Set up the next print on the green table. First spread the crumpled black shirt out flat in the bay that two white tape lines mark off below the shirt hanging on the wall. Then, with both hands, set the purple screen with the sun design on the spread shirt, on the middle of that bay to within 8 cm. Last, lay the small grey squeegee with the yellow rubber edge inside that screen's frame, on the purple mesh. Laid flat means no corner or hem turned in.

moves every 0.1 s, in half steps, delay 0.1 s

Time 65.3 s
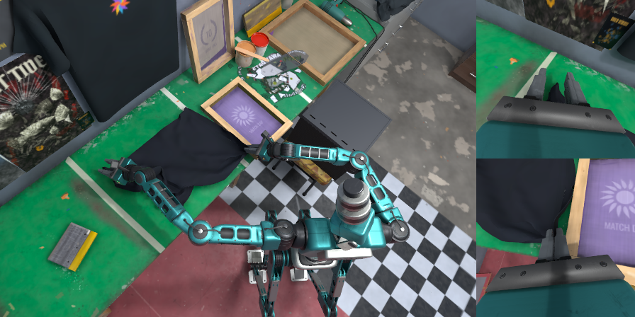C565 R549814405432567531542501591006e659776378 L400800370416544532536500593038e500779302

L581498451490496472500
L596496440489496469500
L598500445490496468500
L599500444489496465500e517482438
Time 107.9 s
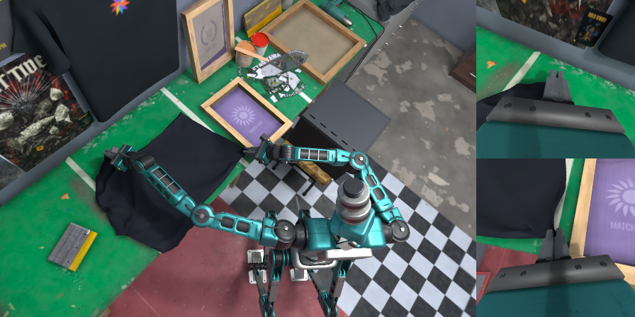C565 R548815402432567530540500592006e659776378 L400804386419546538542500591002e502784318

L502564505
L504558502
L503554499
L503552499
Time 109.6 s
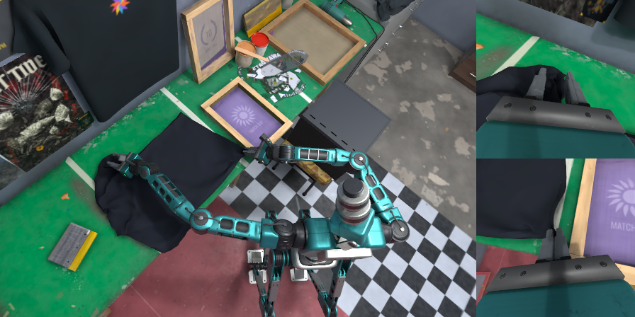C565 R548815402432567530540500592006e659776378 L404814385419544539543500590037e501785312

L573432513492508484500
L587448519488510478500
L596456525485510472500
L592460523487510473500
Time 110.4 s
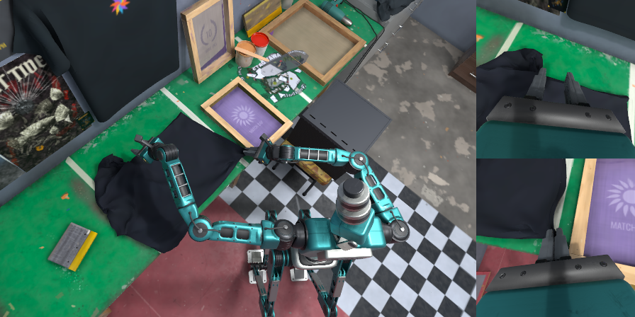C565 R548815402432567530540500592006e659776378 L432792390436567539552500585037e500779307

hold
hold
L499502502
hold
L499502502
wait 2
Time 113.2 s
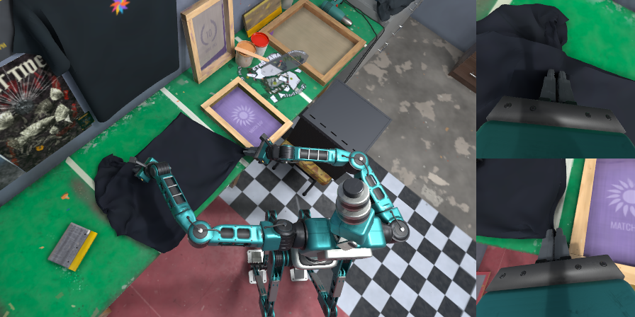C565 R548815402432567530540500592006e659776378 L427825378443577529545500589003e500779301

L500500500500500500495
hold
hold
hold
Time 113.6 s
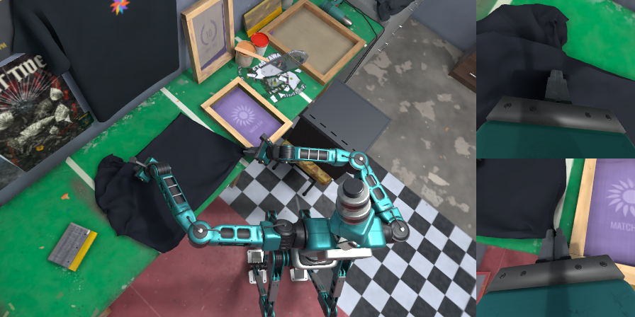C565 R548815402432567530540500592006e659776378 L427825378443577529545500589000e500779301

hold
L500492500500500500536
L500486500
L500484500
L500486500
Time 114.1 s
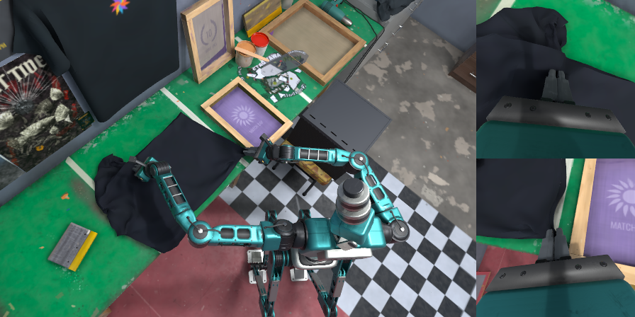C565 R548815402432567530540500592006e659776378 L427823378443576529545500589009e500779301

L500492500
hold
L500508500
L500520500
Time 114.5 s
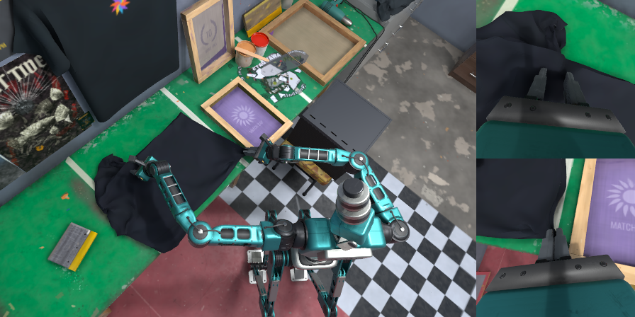C565 R548815402432567530540500592006e659776378 L427822378443576529545500589036e500778301

L500524500
L500522500
L502514501
hold
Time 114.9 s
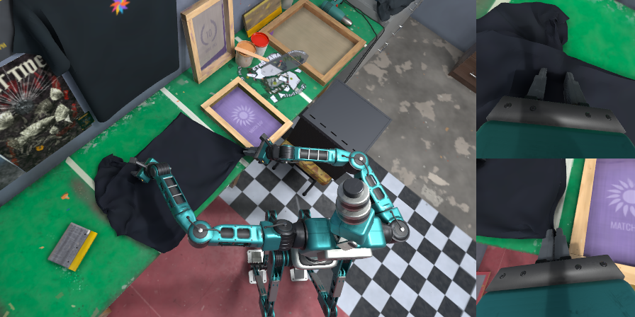C565 R548815402432567530540500592006e659776378 L427826378442576529545500589036e500779301

hold
L500506500499500497490
L500506500499500497490
L500506500498500499490
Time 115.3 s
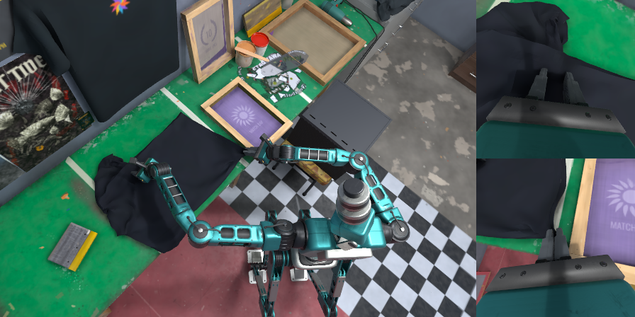C565 R548815402432567530540500592006e659776378 L427826378443577529545500589030e500779301

L500506500500500500490
L500506500500500500490
L500506500498500499491
L500506500498500499492
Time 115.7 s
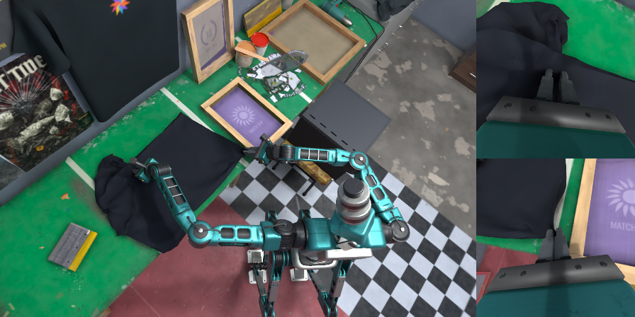C565 R548815402432567530540500592006e659776378 L428826378442576529545500589008e500779301

hold
L500506500498500499495
hold
hold
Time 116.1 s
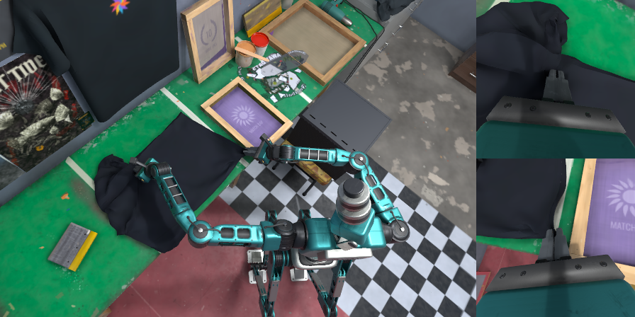C565 R548815402432567530540500592006e659776378 L428826378442576529545500589002e500779301

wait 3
L500498500
L506462496
L517426490
L540428476
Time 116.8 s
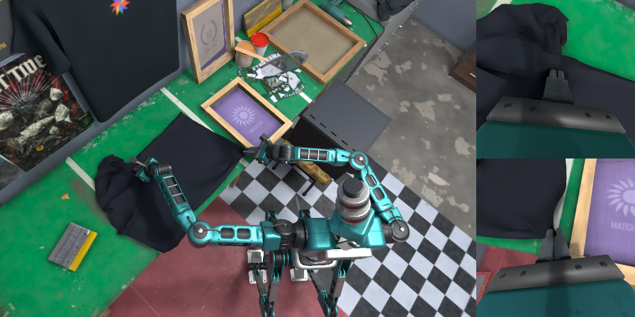C565 R548815402432567530540500592006e659776378 L428823378443577529545501589002e500778300

L559456468
L565498464e513470438
L561536467501500498500e512476449
L546562478e509484469
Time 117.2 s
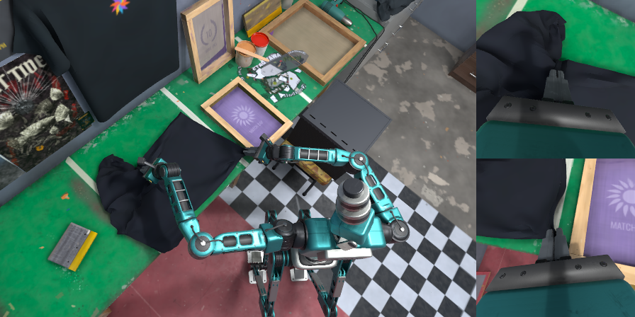C565 R548815402432567530540500592006e659776378 L441814370442576529545501589002e502770286

L528566485501500498536e504494486
L513544495
L505516498
hold
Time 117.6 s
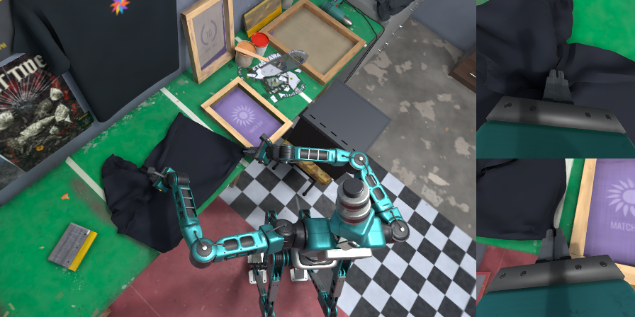C565 R548815402432567530540500592006e659776378 L446825368443577529545500589002e503769284

hold
hold
hold
hold
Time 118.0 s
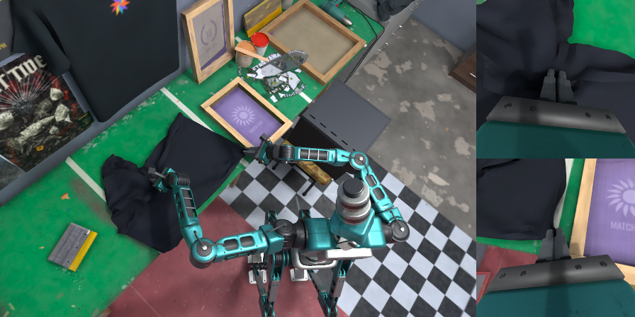C565 R548815402432567530540500592006e659776378 L447825368443577529545500589018e503769284

hold
hold
L500494500
L503466499
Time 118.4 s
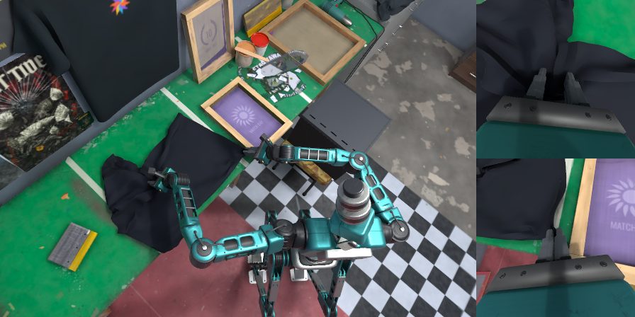C565 R548815402432567530540500592006e659776378 L447825368443577529545500589038e503769284

L508436497
L511422494
L510422496
L509422495
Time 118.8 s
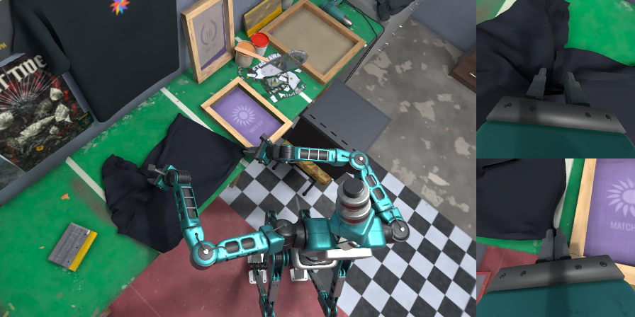C565 R548815402432567530540500592006e659776378 L448811367443577529545500589038e504768281

L510430496
L506458496
L502488501
hold
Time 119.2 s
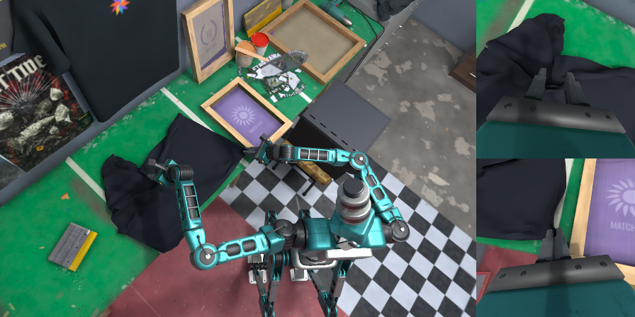C565 R548815402432567530540500592006e659776378 L450799366443577529545500589038e504767280

L500500500
hold
hold
L465514522501490503506
L428526544502482505500
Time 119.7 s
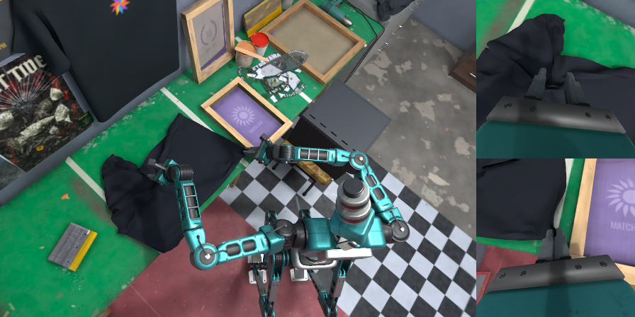C565 R548815402432567530540500592006e659776378 L450799366443577529545500589038e504767280

L416536552501480507500
L417532548501480507500
L420538547501480507500
L426550543501482507500
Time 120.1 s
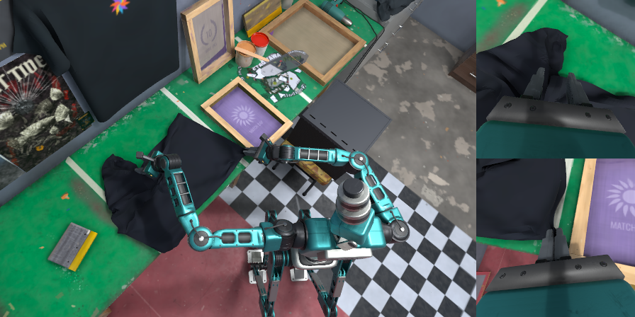C565 R548815402432567530540500592006e659776378 L433805376436574521532500595044e500777299

L442564530502490505500
L461574516500496504500
L478566506
L492550503
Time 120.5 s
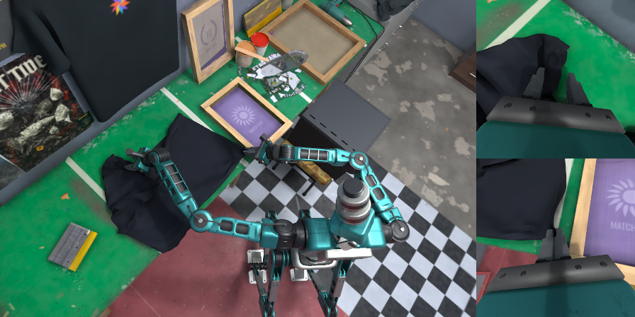C565 R548815402432567530540500592006e659776378 L420819383433572516523500597044e501786315

L498526499
hold
hold
L500504500501500498460
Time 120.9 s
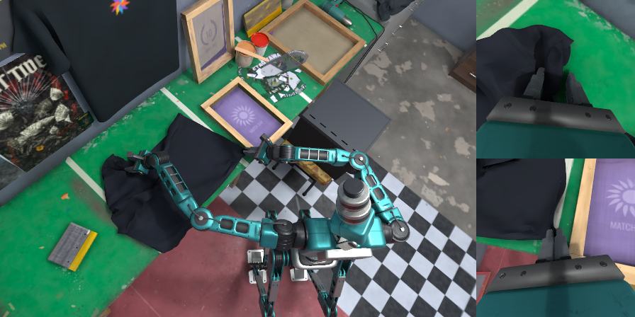C565 R548815402432567530540500592006e659776378 L419826383432571516523501597044e501788316

L500504500501500498460
L500504500500500500460
L500504500500500500490
L499504502501500498490
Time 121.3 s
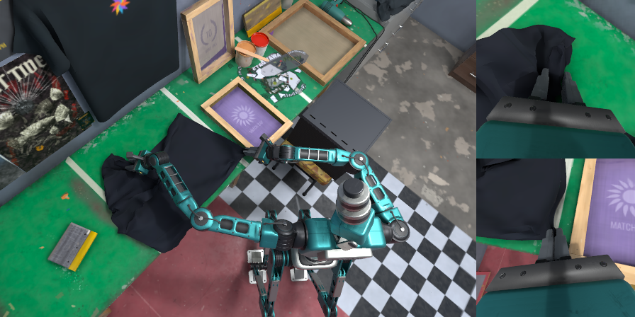C565 R548815402432567530540500592006e659776378 L419826383432571516523500597024e501788316

L501504503501500498491
L500502500500500500490
L500502500500500500493
hold
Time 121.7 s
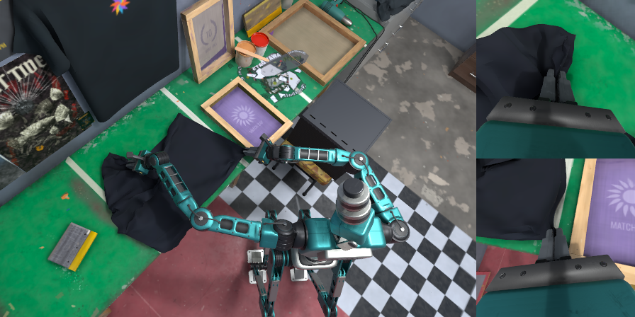C565 R548815402432567530540500592006e659776378 L419826383432571516523500597009e501788316

L500502500498500499495
L500502500498500499495
hold
hold
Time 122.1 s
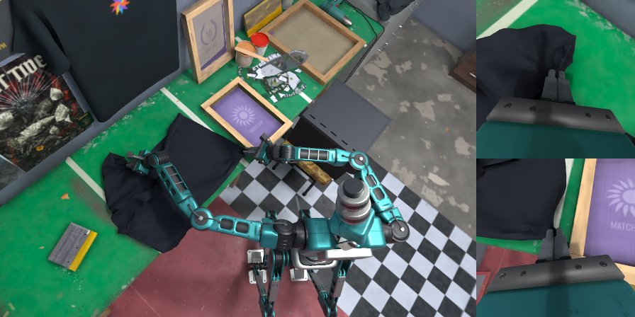C565 R548815402432567530540500592006e659776378 L419826383432572516523501597005e502788316

hold
L500502500500500500490
hold
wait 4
L491484518502510505500
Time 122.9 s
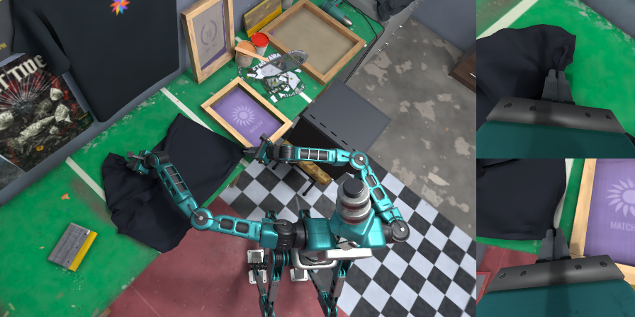C565 R548815402432567530540500592006e659776378 L419826383432572516523501597005e501788316

L484468534504522510500
L482470543507526514500
L484480543508526516500
L485492546507528516500
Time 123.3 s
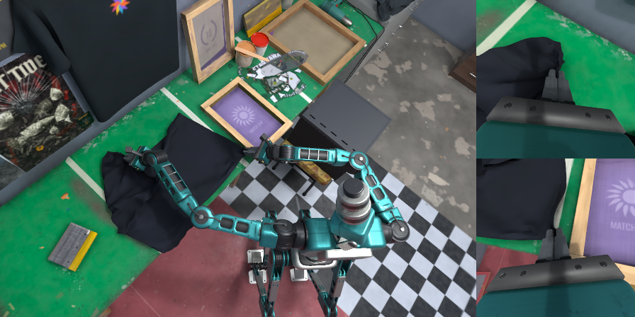C565 R548815402432567530540500592006e659776378 L416821391430565529538500593005e502788318

L485498546507528514500
L488504545509526515500
L489508543510524517500
L490516535512520518500
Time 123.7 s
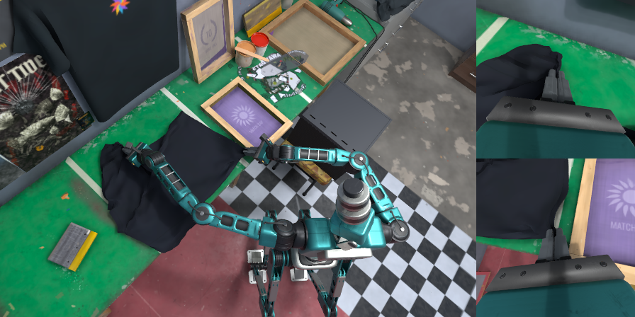C565 R548815402432567530540500592006e659776378 L413821402431553549558500582005e504791323

L493524527512514518533
L496518514508508512500
hold
hold
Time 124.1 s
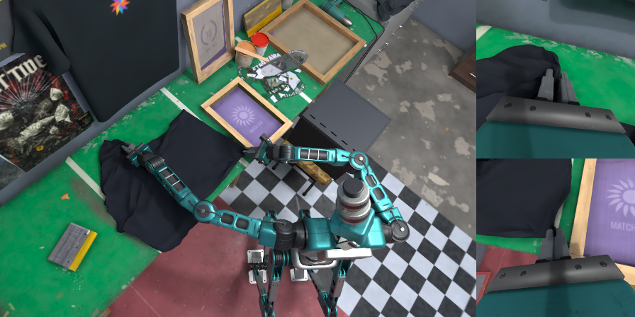C565 R548815402432567530540500592006e659776378 L412824405430544557563500578019e505794325

hold
L500500500500500500500
L501494498
L508458492
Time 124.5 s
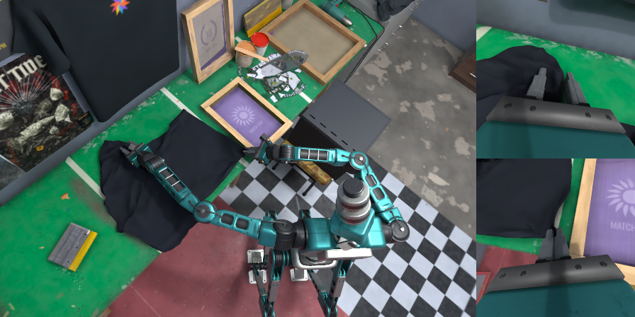C565 R548815402432567530540500592006e659776378 L412824405430544557563500577038e504794324

L518420488
L534408492499500497500
L549416503496502494500
L566434514491502490500
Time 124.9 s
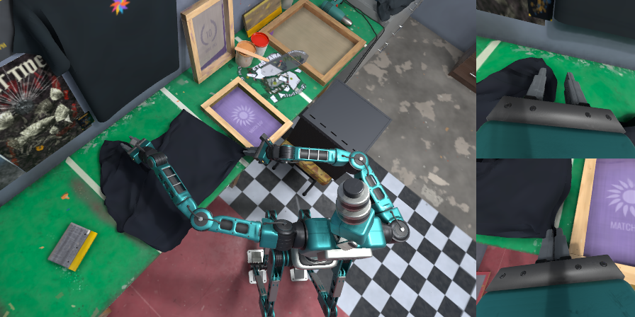C565 R548815402432567530540500592006e659776378 L418808404431545556563500577038e501788316

L579450524488502486500
L587462531487504484500e499488517
L590466533486504481500e504492528
L592466534486502481500e507496540
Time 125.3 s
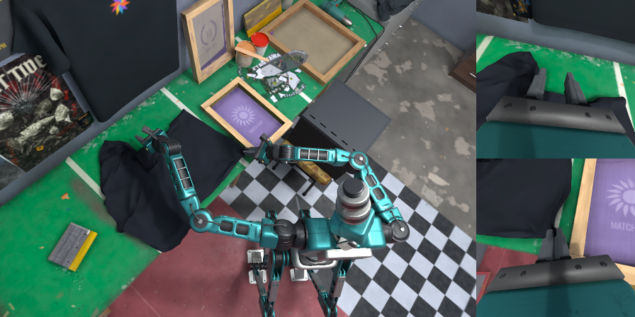C565 R548815402432567530540500592006e659776378 L438796409439559552565500576038e501784316

L586468533487504484500
L553480520491502490500
L518494508
hold
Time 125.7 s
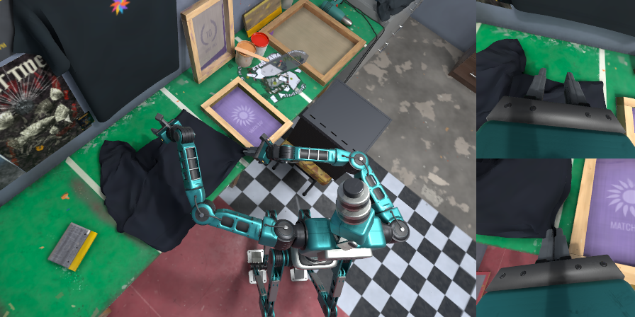C565 R548815402432567530540500592006e659776378 L450791414444567549566500575038e503783323

hold
hold
hold
L467510469501494503506
L435522438504488506500
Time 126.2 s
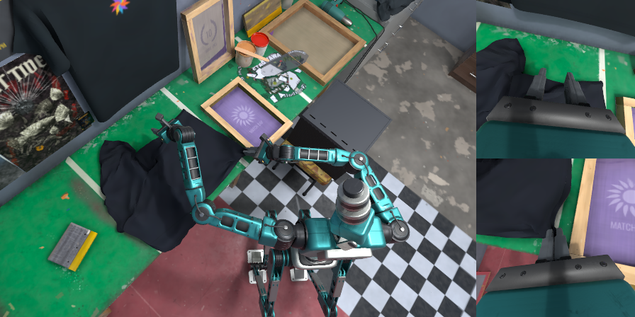C565 R548815402432567530540500592006e659776378 L447792411442566548564501576039e502783321

L422526427506484507500
L427524431504484506500
L425524430504484506500
L426524428504484506500
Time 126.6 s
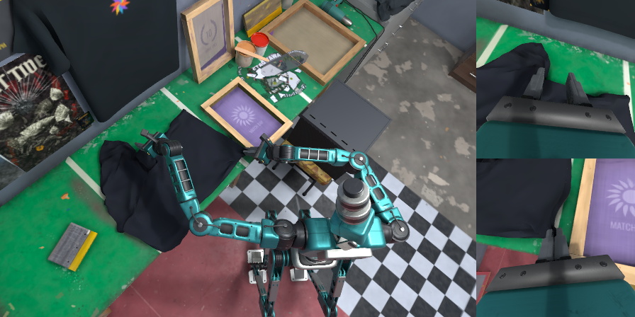C565 R548815402432567530540500592006e659776378 L432797398435562544556501583044e500782311

L426524428504484506500
L427524431504486506500
L428524429503486508500
L427526431503484508500
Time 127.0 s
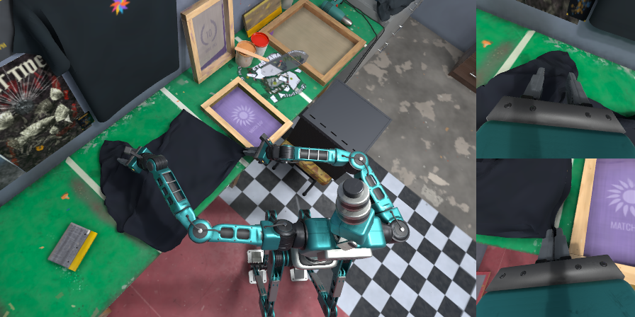C565 R548815402432567530540500592006e659776378 L416803382427558538546500589044e500779304

L427534435502484505500
L432546444502486505500
L448566468503492503500
L465580490
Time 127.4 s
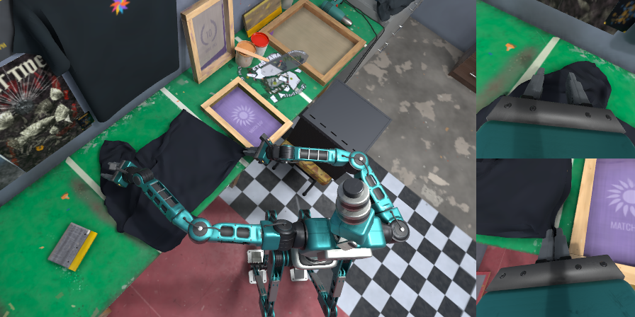C565 R548815402432567530540500592006e659776378 L400812369421553530536500593044e500780304

L482572501
L495552502
L500526500
L502508501500498500500
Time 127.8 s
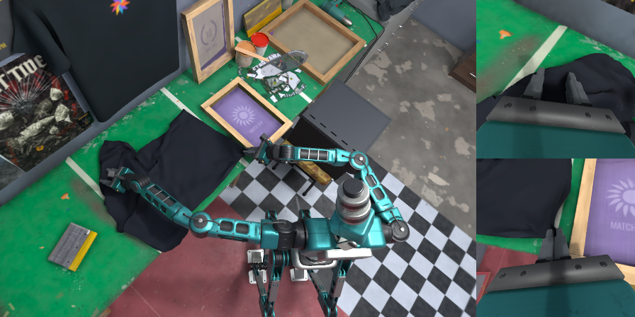C565 R548815402432567530540500592006e659776378 L396825368421553531536500593044e501787311

hold
L501504503498500499490
L501504503498500499490
L502504501500500500490
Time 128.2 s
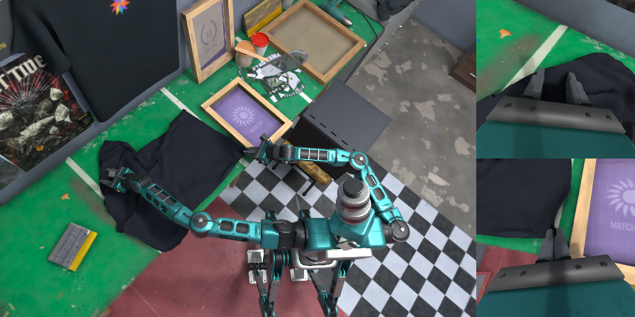C565 R548815402432567530540500592006e659776378 L396825368420553530535500594042e501787311

L502504501501500498490
L500504500499500497490
L501504503498500499490
L501504503500500500490
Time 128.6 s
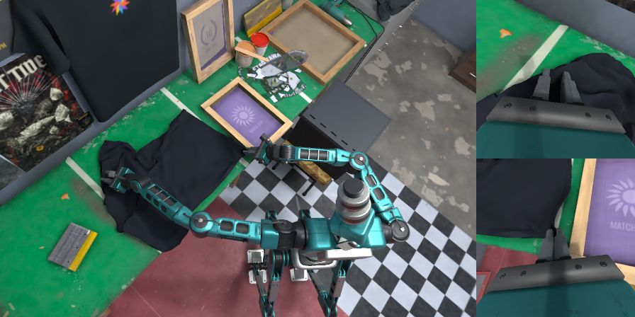C565 R548815402432567530540500592006e659776378 L396825368420553530535500594022e501787311

L501504503501500498490
L502504501499500497492
L501504503498500499493
hold
